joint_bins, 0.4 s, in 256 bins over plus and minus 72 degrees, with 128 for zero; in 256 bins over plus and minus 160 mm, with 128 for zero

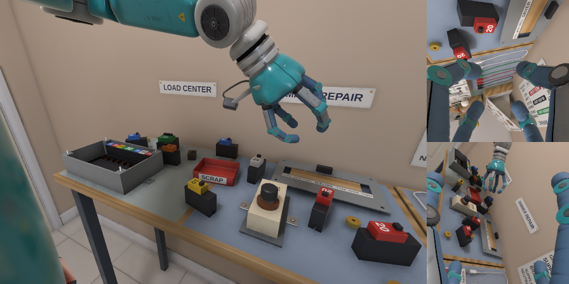R joints 19 54 -3 107 136 -70 25, 402 -236 1166, 3 100 -7, 100 -3 4, 126, tips 0 -73 123, 72 0 123, 0 72 123, -72 0 123. L joints 73 76 -76 128 -118 44 149, 464 193 1058, 51 -43 -75, 44 87 -20, 51, tips 0 34 123, 31 0 122, 0 -31 122, -31 0 122. Torso joints 518. Base. Head 48 22. Camera 138 69 1150, 62 69 -37, 74 -67 0

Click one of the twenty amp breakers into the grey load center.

128 128 128 128 128 128 127 255 128 128 128 128 128 128 128 128 128 128 128 128 149 100 114 117 131 157 77 115 128 128 128 128 128 128 128 128 128 128 128 128 130 128 128 128 128 128
